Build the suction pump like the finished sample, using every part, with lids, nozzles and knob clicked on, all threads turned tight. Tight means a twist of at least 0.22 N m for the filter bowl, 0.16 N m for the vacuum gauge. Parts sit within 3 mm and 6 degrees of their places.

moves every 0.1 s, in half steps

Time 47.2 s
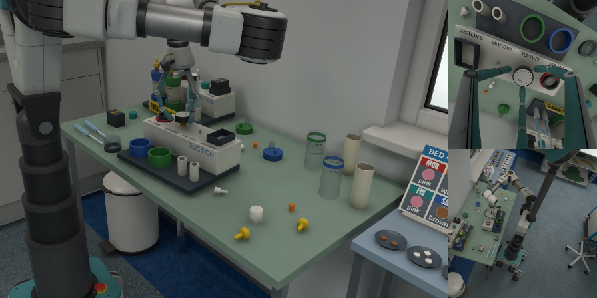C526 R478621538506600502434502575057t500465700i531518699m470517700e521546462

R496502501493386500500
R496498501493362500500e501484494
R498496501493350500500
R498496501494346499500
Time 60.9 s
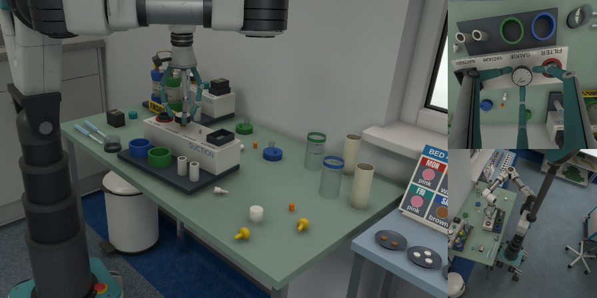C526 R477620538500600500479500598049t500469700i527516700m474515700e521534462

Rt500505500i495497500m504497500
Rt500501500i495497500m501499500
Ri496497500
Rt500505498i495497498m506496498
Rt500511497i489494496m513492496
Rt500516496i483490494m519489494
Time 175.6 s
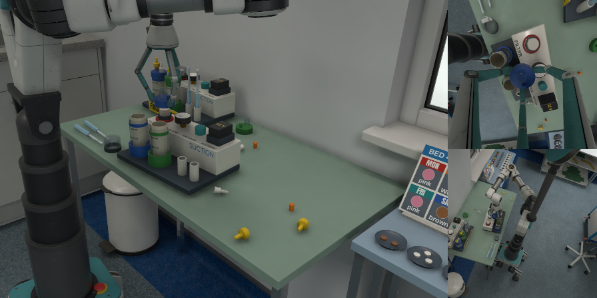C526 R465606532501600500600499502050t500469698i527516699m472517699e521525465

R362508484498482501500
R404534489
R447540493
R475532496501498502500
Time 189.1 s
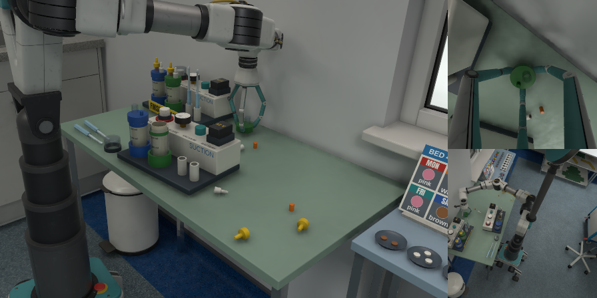C526 R524647587500600500573500432051t500470698i528517699m472517699e512549501

R472366471500480500500
R451366447500462500500
R430382420500444500500
R409410398498430501500
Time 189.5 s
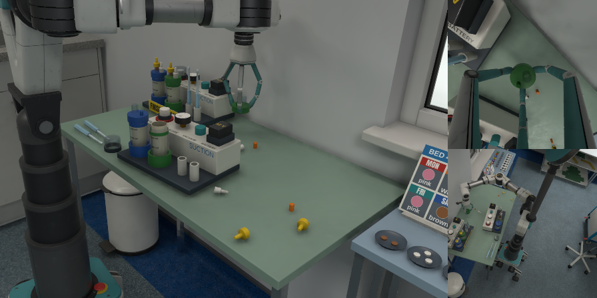C526 R519626581500600501583500444051t500470698i528517699m472517699e517537492

R399434383497420500500
R392452376497414500500
R389460375498410501500e514474398
R388464374498408501500
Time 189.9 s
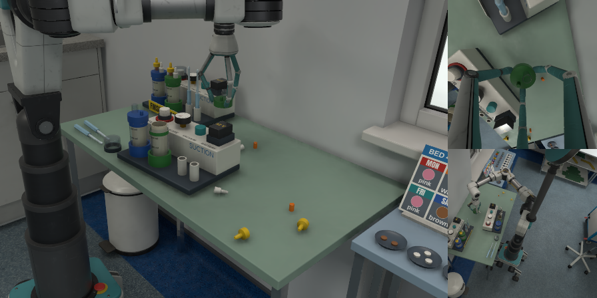C526 R503617562501600501599499485051t500470698i528517699m472517699e520532476

R389466375497408502500
R388466374497408502500
R389466375497408502500
R388466374498410501500e496484417
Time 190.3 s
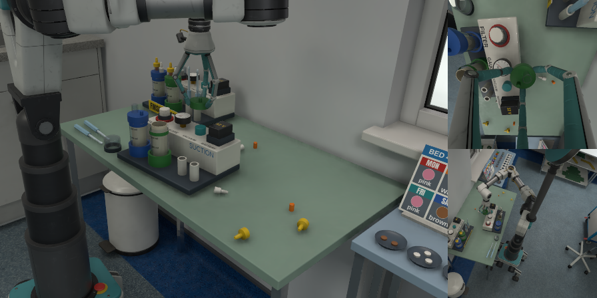C526 R489612546501600501596499527051t500470698i528517699m472517699e521529462

R388466374498412501500e493484424
R386466372498418501500e490484426
R393472377498426501500e489490435
R414500404498444501500
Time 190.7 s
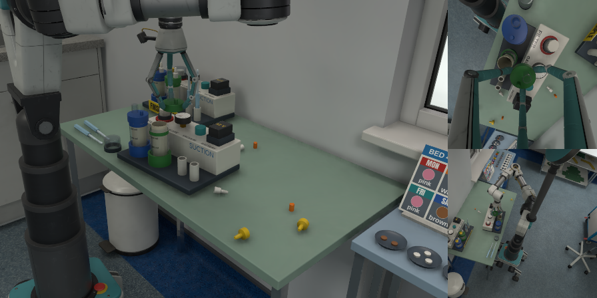C526 R472607526500600501574499567051t500470698i528517699m472517699e520526451

R442528438498462501500
R468538468
R485530486498490501500
hold
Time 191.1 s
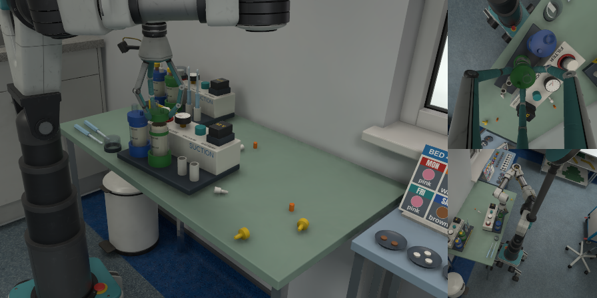C526 R463611516500600501558500581051t500470698i528517699m472517699e520529449

hold
hold
hold
R497500502497500500500
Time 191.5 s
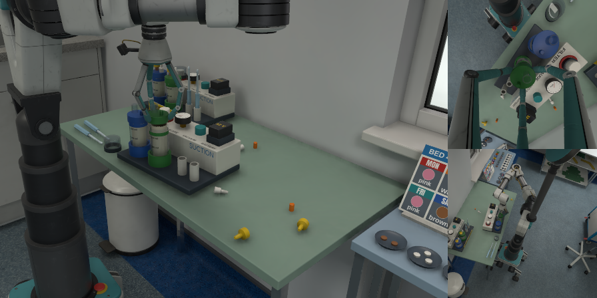C526 R463612515500600500557500582051t500470698i528517699m472517699e520529449

R499502506494500502500
R501504509490498507500
R505508511487498509500
R508510511485498513500
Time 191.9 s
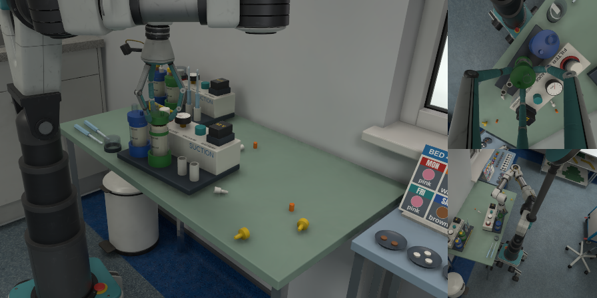C526 R463613516497600495557506582051t500470698i528517699m472517699e520530451

R508510511483498514500
R506510513483500514500
R504512509488500511500
R501512504492500506500
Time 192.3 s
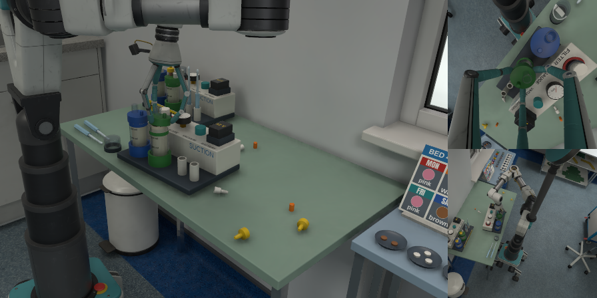C526 R464615517489599487556517581051t500470698i528517699m472517699e521532454

R496508498t500529492i459476483m541475482
R490504492
R489502491
R488502489
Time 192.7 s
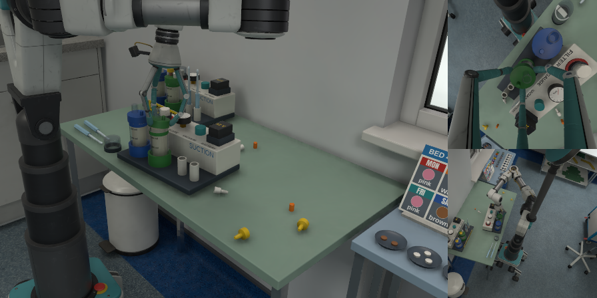C526 R463616516489598486555518581051t500469698i528517699m472517699e521533454

R488502489507500495500
R489502491512500489500
R490502492519500485500e494488475
R491502494521500481500
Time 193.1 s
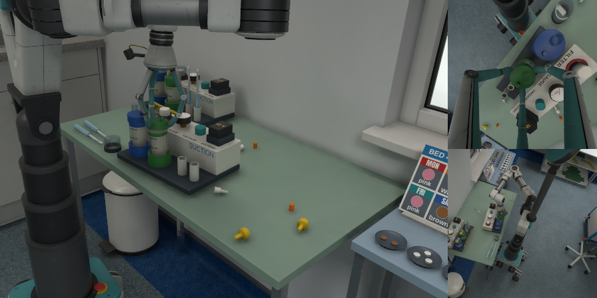C526 R462616515494600492556510582051t500469698i528517699m472517699e520533452

R493502497520500484500
R496502501517500486500
Rm542476482
hold
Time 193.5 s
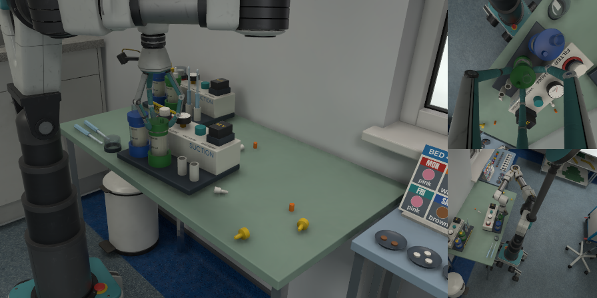C526 R463617515501600501556499583051t500469698i528517699m472517699e520531450

hold
hold
R497504500
R497510500
R497516500
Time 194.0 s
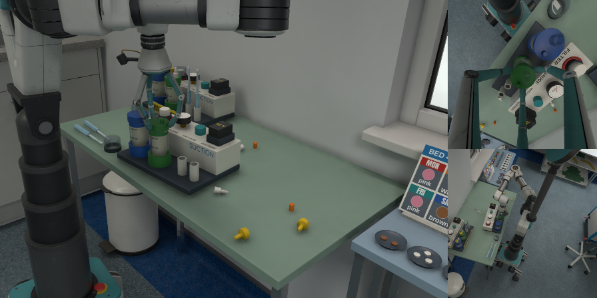C526 R463618515502600501556498583051t500470698i528517699m472517699e520532450

R497518500
R497522500
R498526501
R497526500t500530491i460476484m540476484
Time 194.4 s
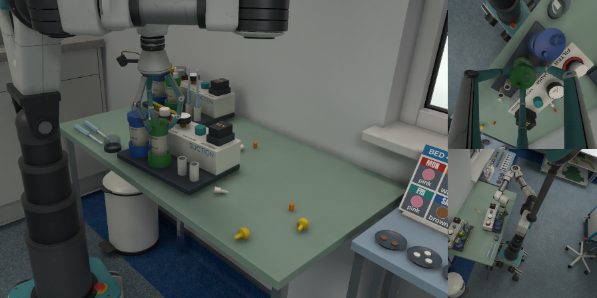C526 R463618515502600501556498583050t500470698i528517698m472517698e520532450

R497524500
R497514500
R499506498
R497500500
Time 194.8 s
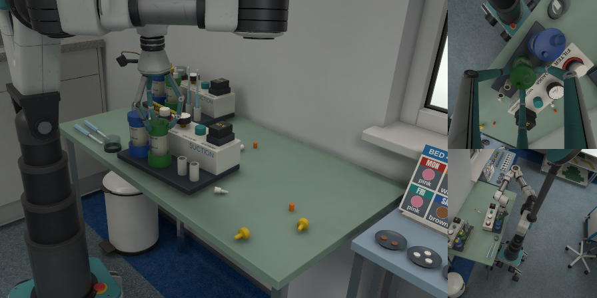C526 R463618515502600501556498583050t500470697i527517698m472517698e520532450

R497494500
R497494500
hold
hold
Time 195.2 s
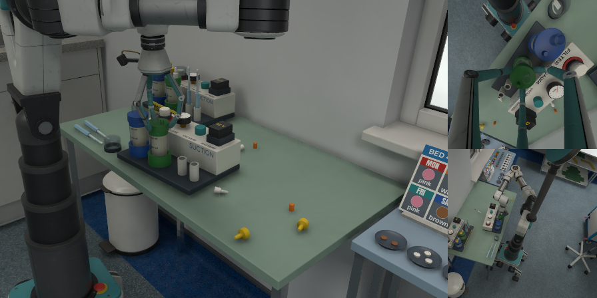C526 R463618515502600501556498583050t500470698i527517699m472517699e520532450

hold
hold
hold
Rt500515496i479487494m521488494
Rt500501500i500500501m500500501
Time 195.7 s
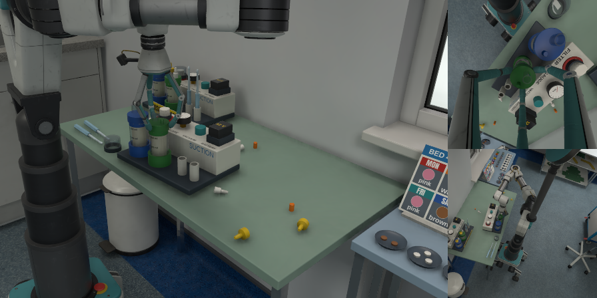C526 R463618515502600501556498583051t500470698i528517699m472517699e520532450

Rt500499500i501500500m499500500
Rt500499500i501500500m499500500
Rt500498500i501500499m499500499
Rt500498500i502501500m499501500
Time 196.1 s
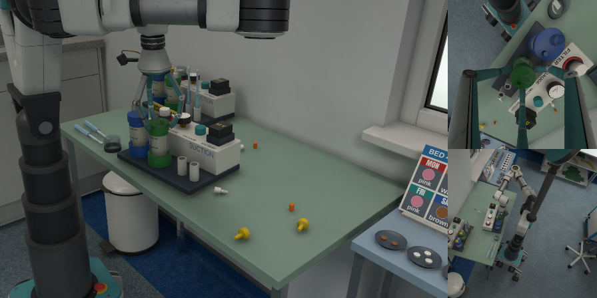C526 R463618515502600501556498583057t500466698i530518699m469518699e520532450

Rt500492501i507503500m494503500
Rt500492501i506503500
Rt500494501
hold
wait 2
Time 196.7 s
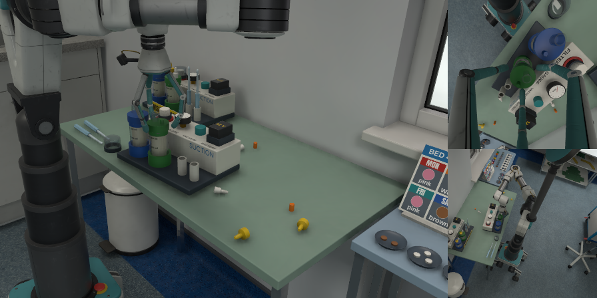C526 R463618515502600501556498583071t500458699i536522699m464521699e520532450

R498474501
R498450501
R496428501
R496424501
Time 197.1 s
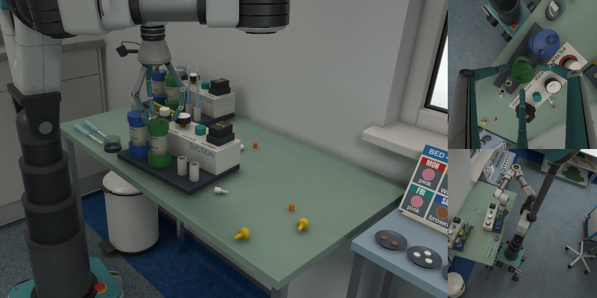C526 R463611515502600501556498583071t500458699i536522699m463521699e520529449

R496442501e494466485
hold
hold
hold
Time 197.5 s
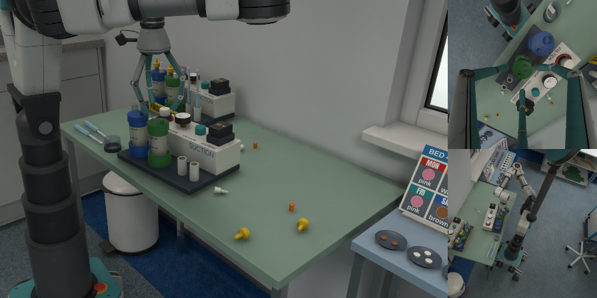C526 R463605515502600501556498583071t500458699i536522699m463521699e519525449

hold
R518492512500502500500t500502500i498498500m502499500
R543488526500504500500t500508500i493496500m507496500
R579500547500506500500t500512500i490494500m510494500
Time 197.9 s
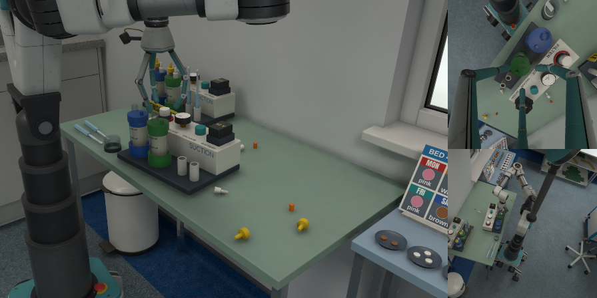C526 R466604517502600501557498582061t500463699i532519699m468519699e519525448

R607520562500510500500t500512500i490494500m510494500
R626538573500512500500t500511500i490494500m510494500e500522490
R635548579500514500500t500505500i495497500m505497500
R639550581500514500500t500509498i488493497m512493497
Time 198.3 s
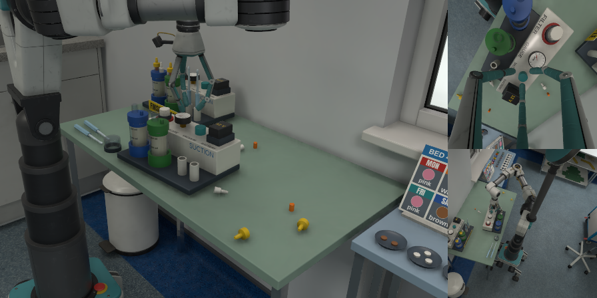C526 R485610528501600500562499578036t500476699i521513699m478512699e519528447

R639550581500514500500t500501500i499499500m501499500
R639550581500516500500i500500501m500500501
R639550581502516499500t500512496i485491495m515492495e506524547
R639550581500516497500t500501501i500500501m501500501
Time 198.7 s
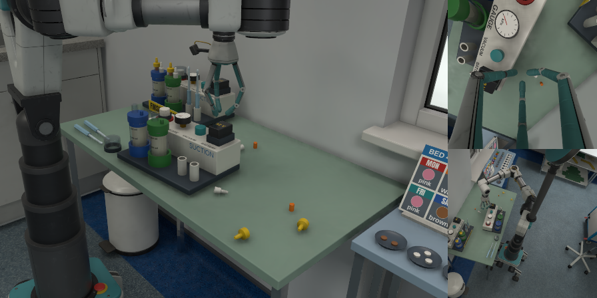C526 R505617539499600500568501574024t500481698i515509698m484509698e521532453

R636552580500514497500t500504500i494497499m506497499
R629566576500512497500t500494503i508505503m492505503
R615582567502512499500
R582588548
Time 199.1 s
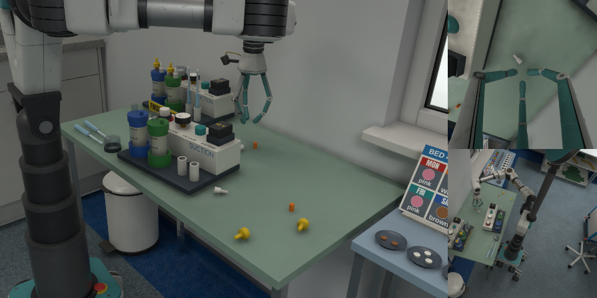C526 R525627551499600499573501569024t500480699i516509699m484510699e521537464

R547586528
R518564512
R503540505
hold
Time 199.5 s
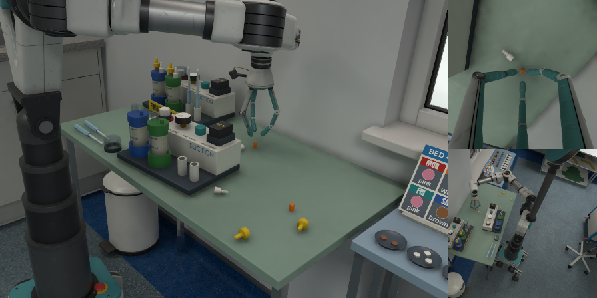C526 R532638555499600500574501567027t500480700i517510699m483510699e521543469

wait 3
R497498500
hold
R497500500
R497514500
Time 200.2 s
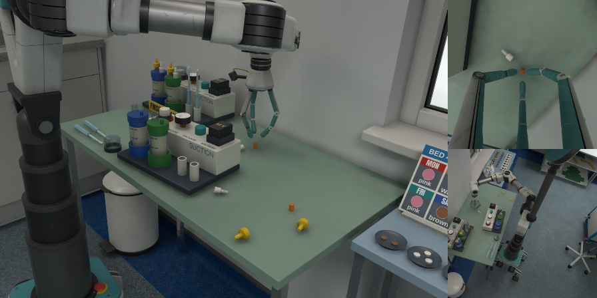C526 R532639555500600500574500567027t500480700i517510699m483510699e521544469

R497530500
R497542500
R498544501
R497534502
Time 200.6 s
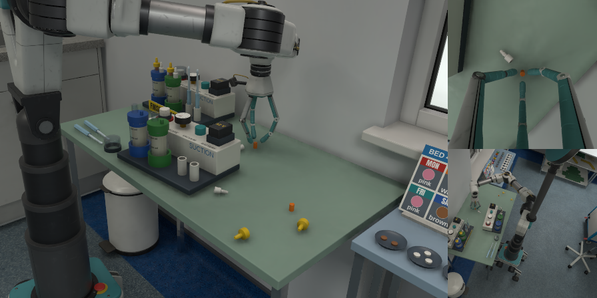C526 R532645555500600500574500567027t500480700i517510699m483510699e520546470

hold
R497506500
hold
hold
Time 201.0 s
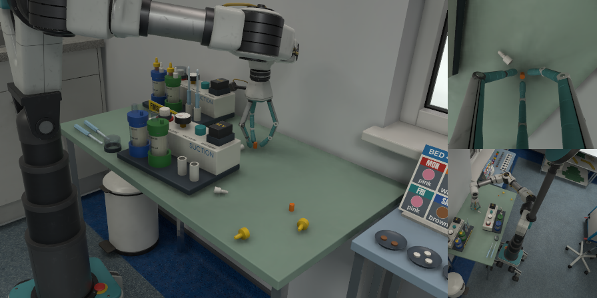C526 R532647555500600500574500567027t500480700i517510699m483510699e520548470

hold
Rt500503500i499499501m501499501
Rt500505500i497498501m503498501
Rt500505500i496498500m504497500
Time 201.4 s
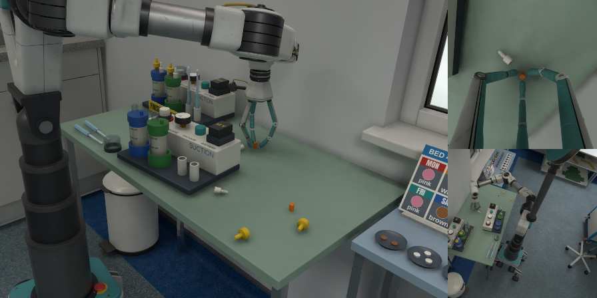C526 R532647555500600500574500567022t500484700i515509700m485509700e520548470

Rt500505500i495497500m505497500
Rt500505500i495497500m505497500
Rt500505500i495497500m505497500
Rt500505500i495497500m505497500
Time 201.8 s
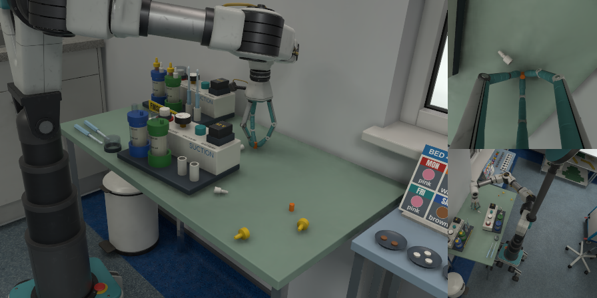C526 R532647555500600500574500567010t500489700i510506700m490506700e520548470

Rt500501499i498499499m502499499
Rt500505498i493496497m507496497
Rt500507497i490494495m510494495
hold
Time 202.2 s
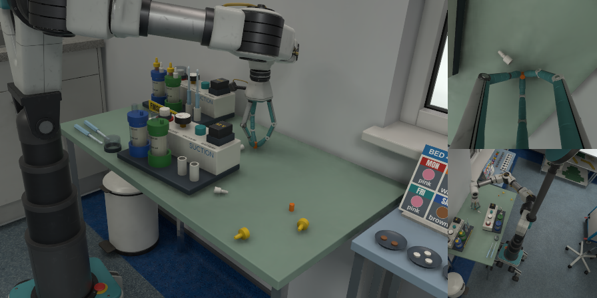C526 R532647555500600500574500567008t500490699i509505699m491505699e520548470

hold
R496462501i491495497
R493426500e505460487
R479380498
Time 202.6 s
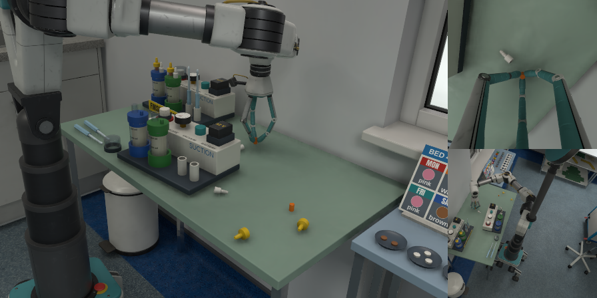C526 R532644555500600500574500567008t500490699i509505699m491505699e520546470

R456358489
R420360480
R389378470
R359406462
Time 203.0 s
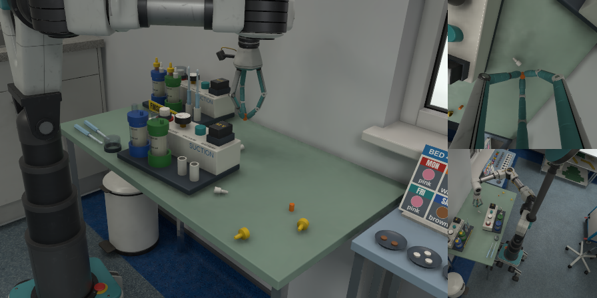C526 R520622552500600501574499567008t500490699i509505700m491505699e521535464

R342428459
R333444456e497468482
R330450455
R329452453
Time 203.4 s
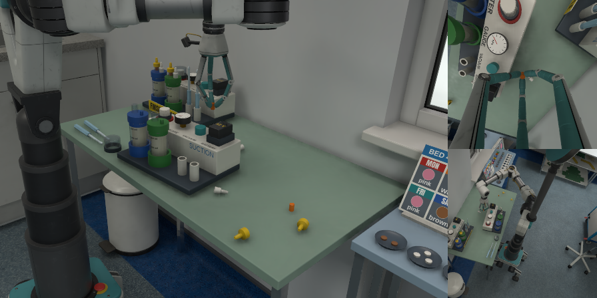C526 R495612545501600501574499567008t500490699i509505700m491505699e521530461

R327454455m508496497
R329454453e500474534
R330454455
R329454453
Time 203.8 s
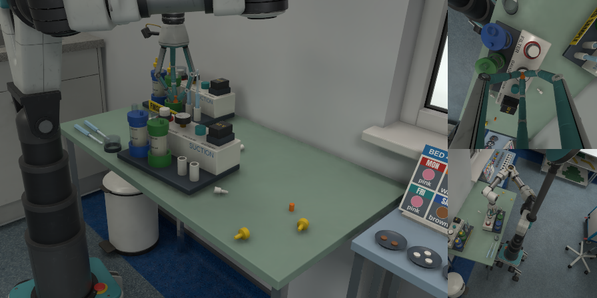C526 R472606539501600501574499567008t500490699i509505700m491505699e521526466

R334458454e488464581
R359474462
R392494471
R430506480
